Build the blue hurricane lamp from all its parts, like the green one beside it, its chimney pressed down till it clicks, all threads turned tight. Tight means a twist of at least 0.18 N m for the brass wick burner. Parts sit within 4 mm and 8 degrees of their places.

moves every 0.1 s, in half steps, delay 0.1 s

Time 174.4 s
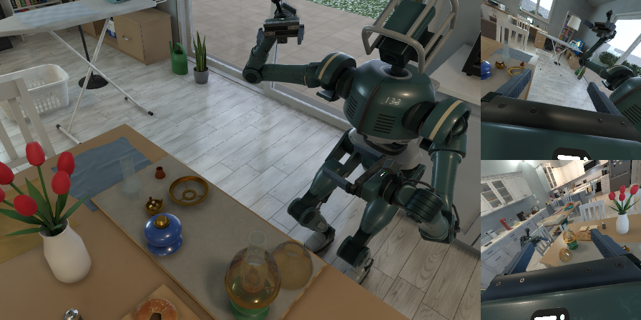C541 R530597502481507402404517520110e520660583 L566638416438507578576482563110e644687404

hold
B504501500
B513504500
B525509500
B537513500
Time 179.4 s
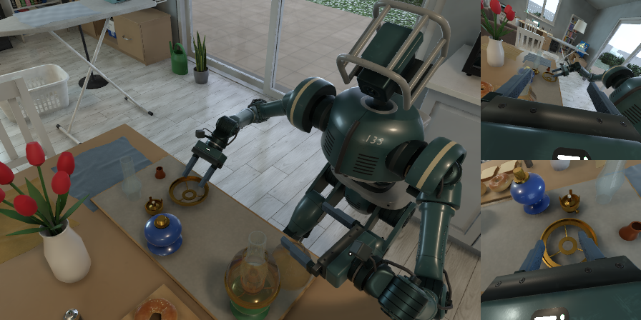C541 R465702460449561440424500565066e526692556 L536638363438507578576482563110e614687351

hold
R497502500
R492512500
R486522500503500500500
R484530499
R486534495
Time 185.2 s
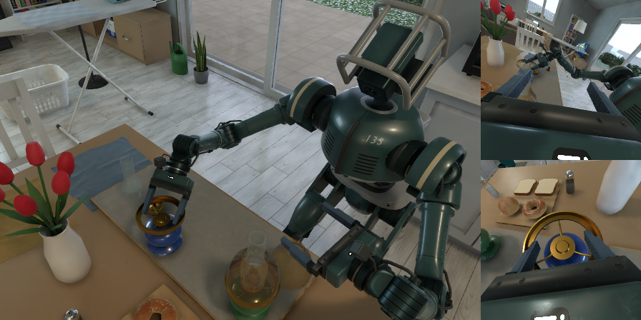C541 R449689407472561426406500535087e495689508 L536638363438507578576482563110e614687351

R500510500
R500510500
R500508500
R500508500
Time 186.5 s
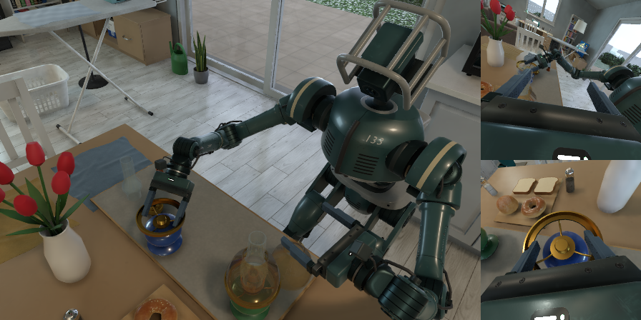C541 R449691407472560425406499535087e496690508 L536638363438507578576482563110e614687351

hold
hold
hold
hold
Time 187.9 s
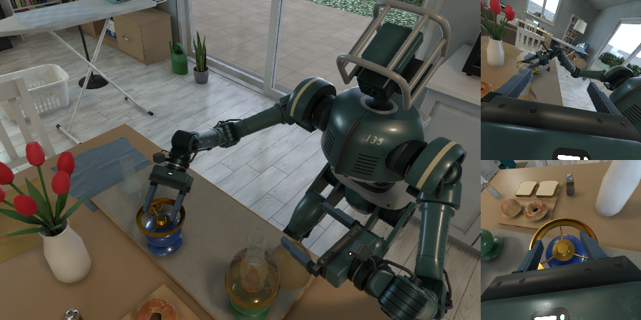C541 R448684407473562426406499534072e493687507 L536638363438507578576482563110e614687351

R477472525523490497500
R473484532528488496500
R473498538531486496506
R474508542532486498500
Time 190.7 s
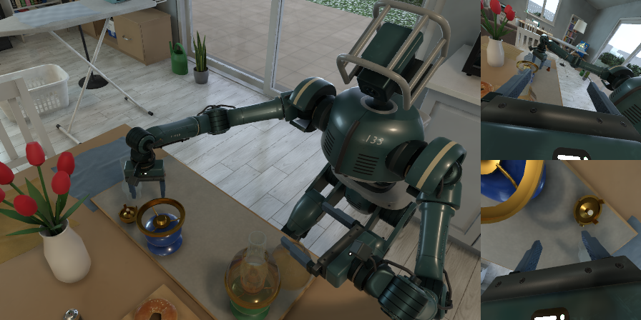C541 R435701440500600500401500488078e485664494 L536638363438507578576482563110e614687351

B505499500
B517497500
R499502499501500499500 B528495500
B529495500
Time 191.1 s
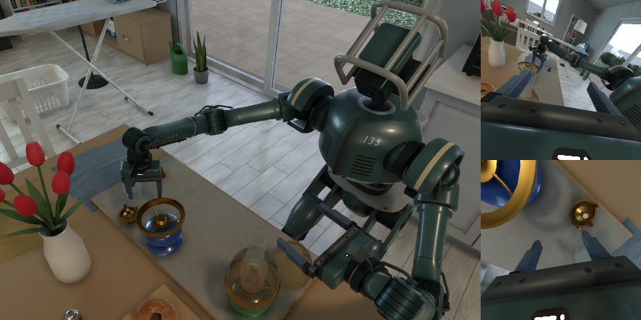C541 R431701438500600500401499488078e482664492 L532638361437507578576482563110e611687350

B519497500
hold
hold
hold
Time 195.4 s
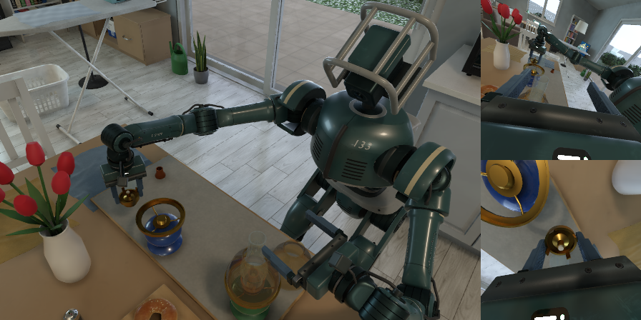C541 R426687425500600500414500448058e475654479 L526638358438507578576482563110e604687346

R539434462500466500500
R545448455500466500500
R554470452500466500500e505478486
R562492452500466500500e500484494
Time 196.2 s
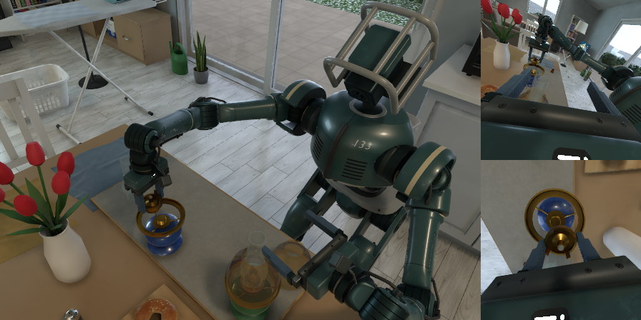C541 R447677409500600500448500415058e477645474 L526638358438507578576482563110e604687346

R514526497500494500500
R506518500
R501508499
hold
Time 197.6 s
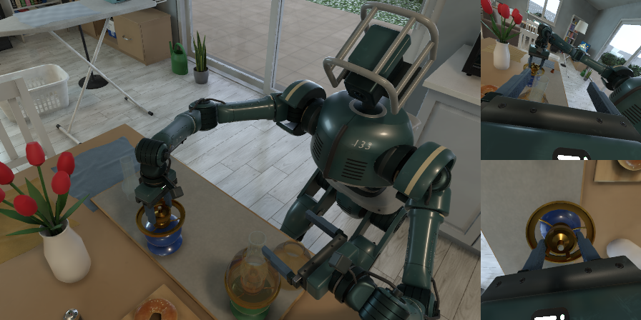C541 R451685408500600500451500413058e476648477 L526638358438507578576482563110e604687346

R500510500
R500508500
R501508499
hold
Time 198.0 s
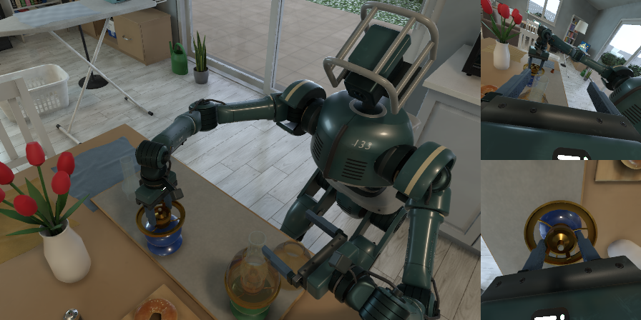C541 R451687409500600500451500413058e475649478 L526638358438507578576482563110e604687346

R500500500
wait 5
R501500499500542500500
R500500500499586499500
R500500500499602499500
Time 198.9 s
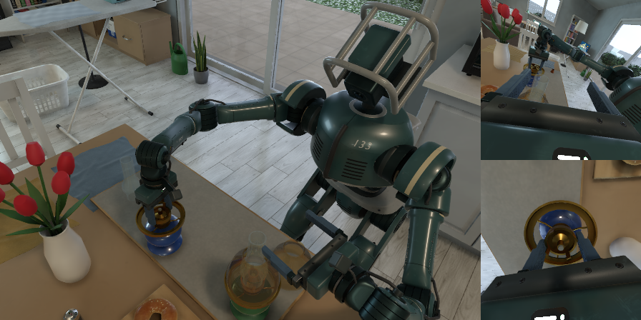C541 R451687409500600500441500420058e475649478 L526638358438507578576482563110e604687346

R500500500497602500500
R500500500497604500500
R500500500497602500500
R500500500497604500500
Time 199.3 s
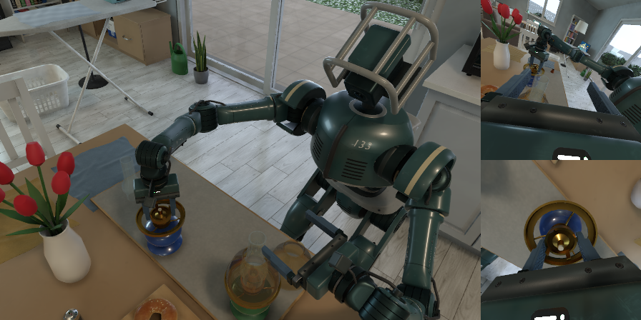C541 R451687409500600500401500483058e476650477 L526638358438507578576482563110e604687346

R500500500499604501500
R500500500499604501500
R500500500499602501500
R500500500499604501500
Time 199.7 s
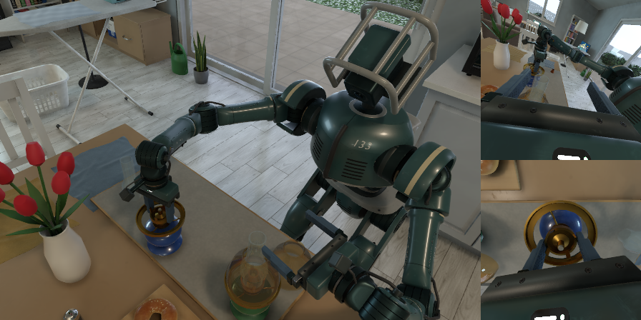C541 R451687409500600500418500557058e476651477 L526638358438507578576482563110e604687346

R500500500497602500500
R500500500497604500500
R500500500497602500500e499494507
R500500500497604500500
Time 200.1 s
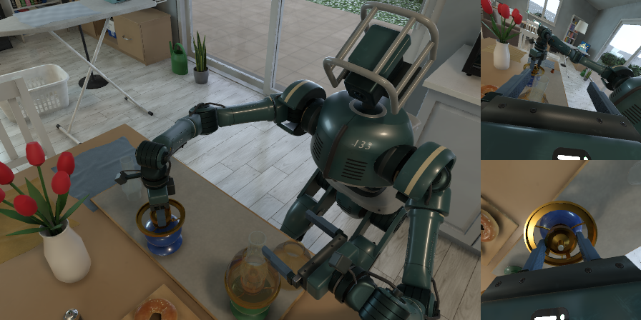C541 R451687409500600501481500598058e476652477 L526638358438507578576482563110e604687346

R500500500497604500500
R500500500497602500500
R500500500496604502500
R499500499496604502500
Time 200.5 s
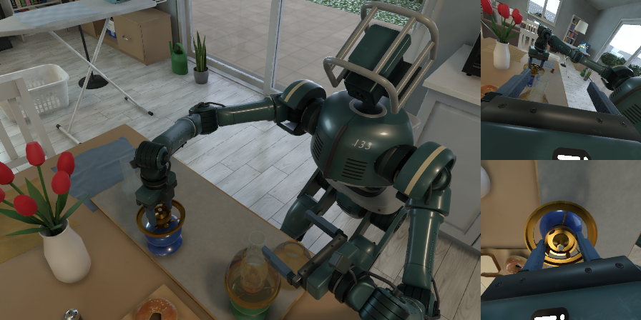C541 R451687409500600501555499583058e476652477 L526638358438507578576482563110e604687346

R499500499496604502500
R500500497496604502500
R499500499496596502500
R499500499497558503500
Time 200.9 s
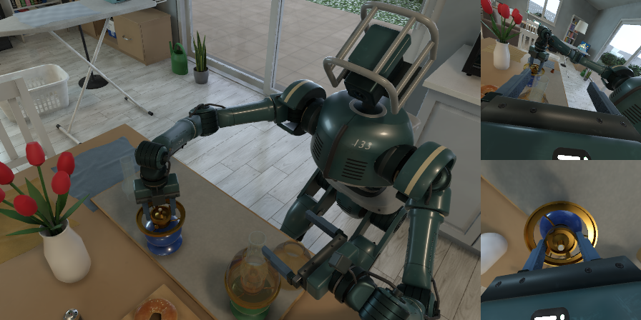C541 R451687409501600501598499519058e476653477 L526638358438507578576482563110e604687346

R499500499499522504500
hold
hold
R499500499500500503516
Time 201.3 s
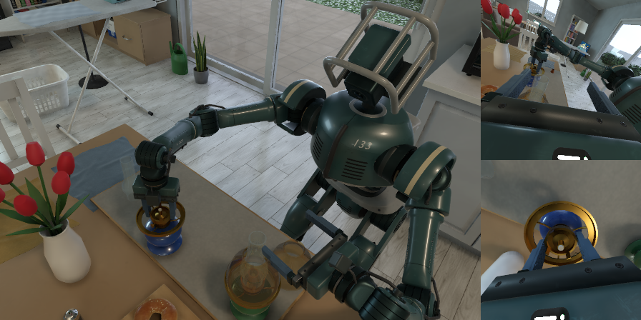C541 R451687409501600500600499493058e476653476 L526638358438507578576482563110e604687346

hold
hold
hold
R500502500500492500500
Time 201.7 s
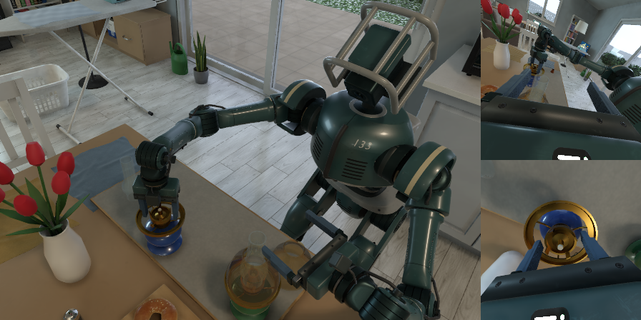C541 R451687408500600500600500493074e476653476 L526638358438507578576482563110e604687346

R500502500500452500500
R501500501500412500500
R501498501501392501500
R500500500501388501500
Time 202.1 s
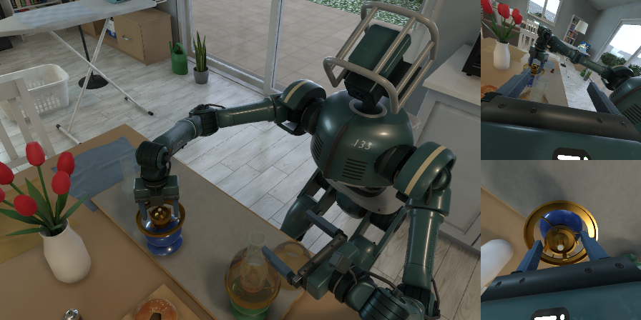C541 R451687409500600500596500527074e476653477 L526638358438507578576482563110e604687346

R500500500503388500500
R500500500503390500500
R500500500500390500500
R500500500500388500500
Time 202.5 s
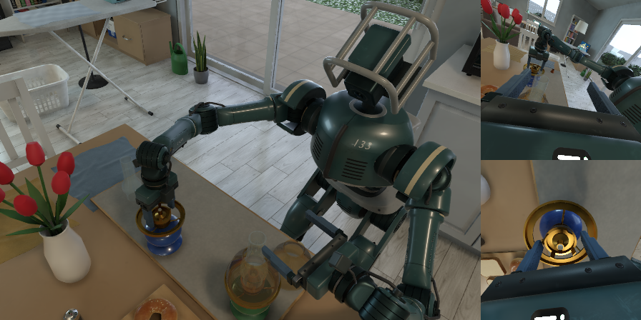C541 R451687409500600500545500589074e476651477 L526638358438507578576482563110e604687346

R500500500501388501500
R500500500503388500500
R500500500503390500500
R500500500500390500500
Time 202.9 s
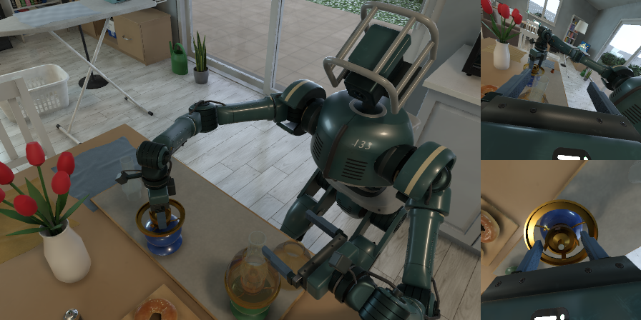C541 R451687409500600500463500593074e475650478 L526638358438507578576482563110e604687346

R500500500500390500500
R500500500501388501500
R500500500501390501500
R500500500501388499500
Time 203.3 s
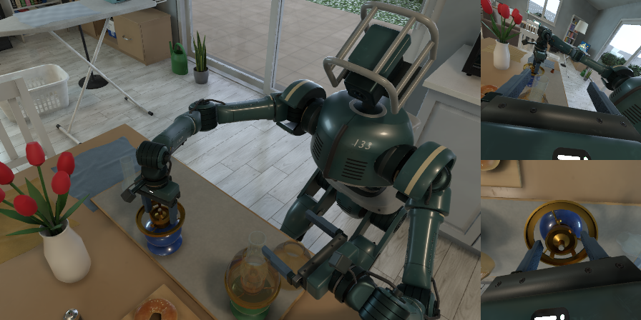C541 R451687408500600500406500535074e475649478 L526638358438507578576482563110e604687346

R500500500501390499500
R500500500501388501500
R500500500501390501500
R500500500501388499500
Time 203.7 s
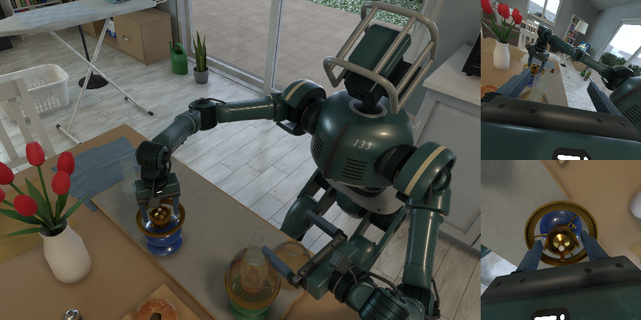C541 R451687409500600500411500454074e475648478 L526638358438507578576482563110e604687346

R500500500501388499500
R500500500501388501500
R500500500501388501500
R500500500500388500500
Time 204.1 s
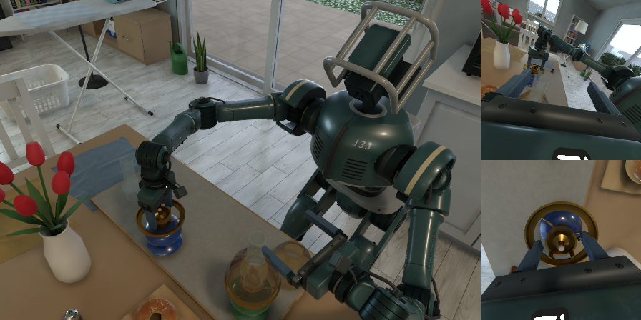C541 R451687409500600500474500403074e475647478 L526638358438507578576482563110e604687346

R500500500500388500500
R500500500503388500500
R500500500503390500500
R500500500501396501500
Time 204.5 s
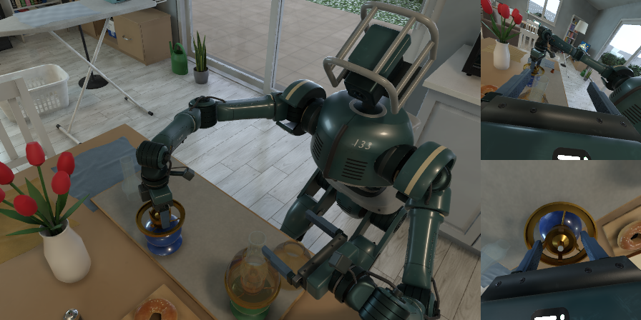C541 R451687409500600500555500417074e475647479 L526638358438507578576482563110e604687346

R500500500500436500500
R500500500500478500500
hold
hold
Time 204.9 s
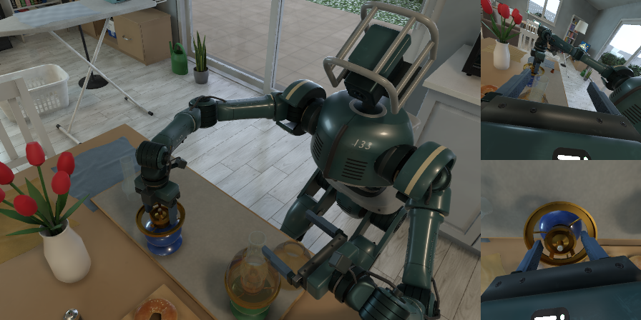C541 R451687408500600500588500453074e475646479 L526638358438507578576482563110e604687346

R499500501500502500460
R500500500500500500460
R500500500500500500460
R500500500500500500460
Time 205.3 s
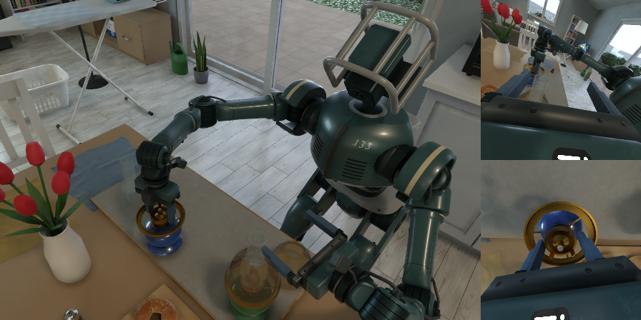C541 R451687409500600500588500453060e475646479 L526638358438507578576482563110e604687346

R501500499500500500490
R501500499500500500490
R501500499500508500490
R501500499500546500500
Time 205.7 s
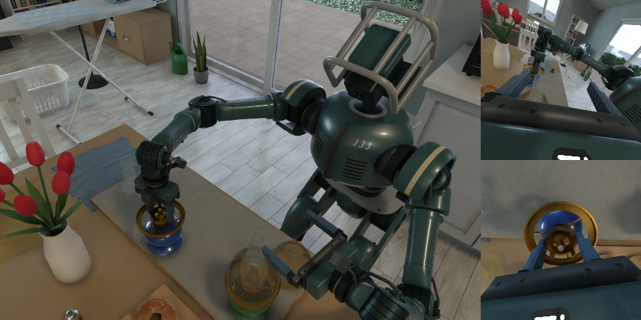C541 R451687409500600500588500453058e475646479 L526638358438507578576482563110e604687346

R501502499499588499500
R501502499499608499500
R501500499499612499500
R501500499497612500500
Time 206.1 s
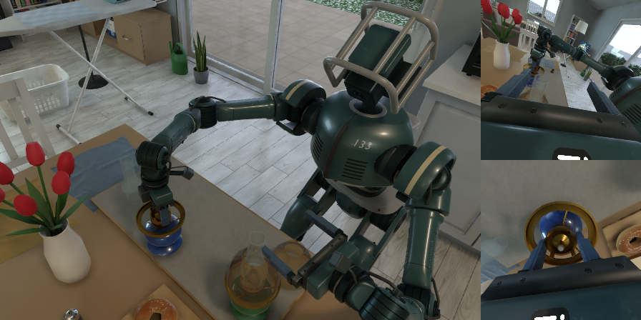C541 R451687409500600501542501409058e475647478 L526638358438507578576482563110e604687346

R501500499497612500500
R501500499497612500500
R501500499497610500500
R500502500496610502500
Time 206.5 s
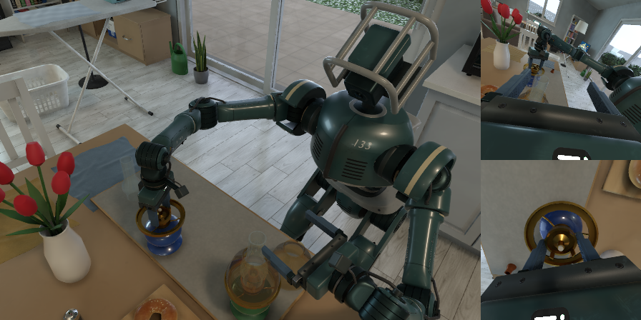C541 R451687409500600501460501408058e475647478 L526638358438507578576482563110e604687346

R500502500496610502500
R500502500496612502500
R500502500496610502500
R500502500496610502500
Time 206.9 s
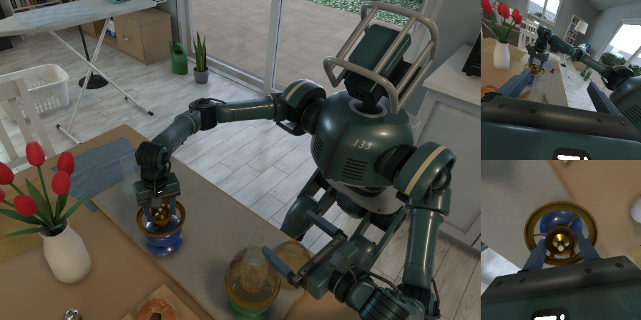C541 R451687409501600501405501468058e475648478 L526638358438507578576482563110e604687346

R499502499499612501500
R500502500499612501500
R500502500499612501500
R500502500499612501500
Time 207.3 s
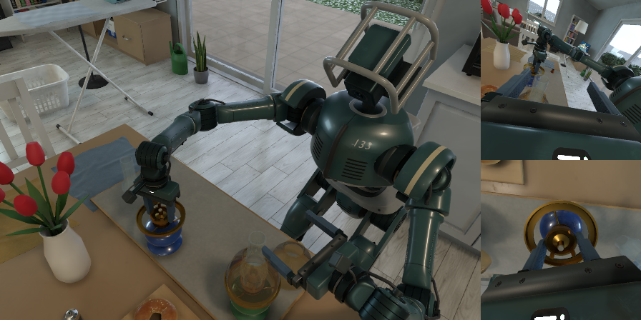C541 R451688409500600500413501549058e475649478 L526638358438507578576482563110e604687346

R500500500500612500500
R503500500500612500500
R503500500500612500500
R501500499500610500500
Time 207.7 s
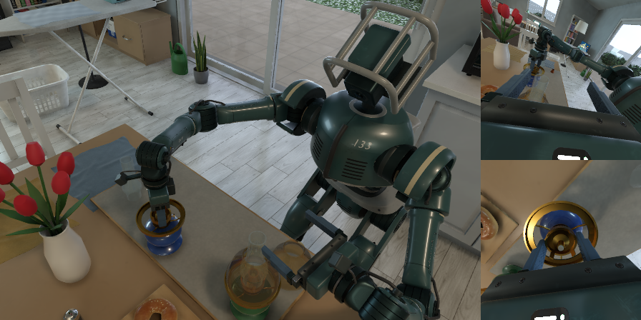C541 R451688409500600500478500598057e475650478 L526638358438507578576482563110e604687346

R501500499499612499500
R501500499499610499500
R501500499499610499500
R501500499497610500500
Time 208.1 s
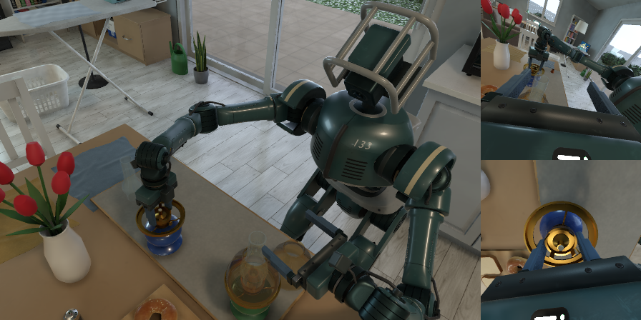C541 R451688409500600501558500582057e476651478 L526638358438507578576482563110e604687346

R501500499497612500500
R503500497497610500500
R501500499497604500500
R501500499497564500500
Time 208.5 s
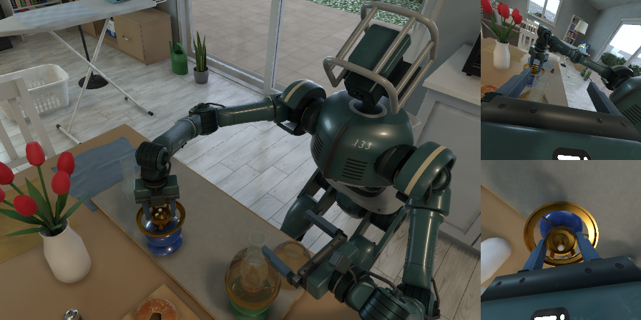C541 R451688409500600501599500512058e476652477 L526638358438507578576482563110e604687346

R501500499499524501500
hold
hold
R500500497500498500516
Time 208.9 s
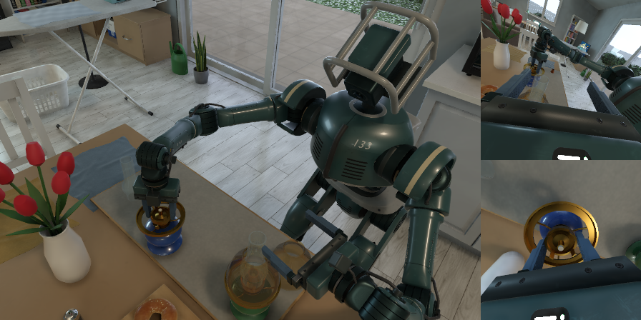C541 R451688409500600500600500493057e476653477 L526638358438507578576482563110e604687346

hold
hold
R499500501499500501500
R499500501499492501500
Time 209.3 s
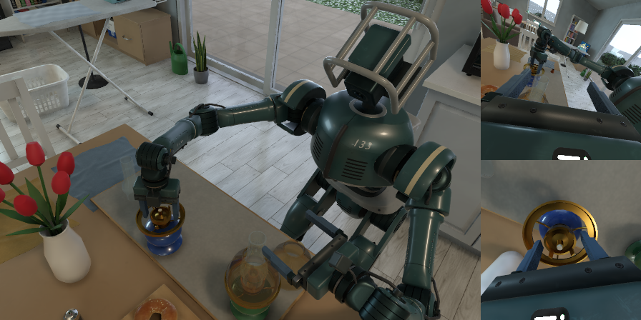C541 R451688408500600500600500493073e476653477 L526638358438507578576482563110e604687346

R500500500500454500500
R500498500501412499500
R500498500501392501500
R500500500501390501500
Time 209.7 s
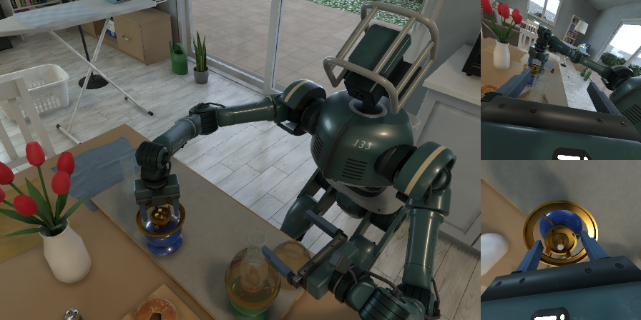C541 R451688408500600500593500537074e476652477 L526638358438507578576482563110e604687346

R500500500501388501500
R500500500503388500500
R500500500503390500500
R500500500500388500500
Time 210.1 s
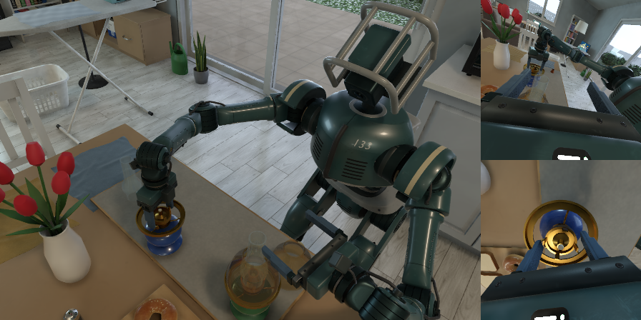C541 R451688408500600500535500594074e476651478 L526638358438507578576482563110e604687346

R500500500500388500500
R500500500501390501500
R500500500503390500500
R500500500503390500500
